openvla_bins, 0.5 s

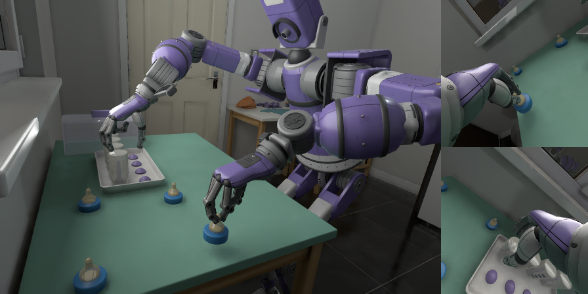R -261 -6 717, -9 95 29, -86 7 -51, 61, tips 15 9 124, 24 85 125, 6 85 125, -10 40 66. L -1 132 509, -30 94 17, 83 17 53, 2, tips 16 -40 124, 24 -55 125, 7 -59 125, -10 -42 56. Base. Camera 1142, 7 -95 -30

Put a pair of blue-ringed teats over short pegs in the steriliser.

178 141 115 124 110 132 126 128 134 128 128 122 128 128 122 128 128 128 127 129 119 125 128 128 128 0 128 128 128 128 128 128 128 128 128 128 128 128 128 128 128
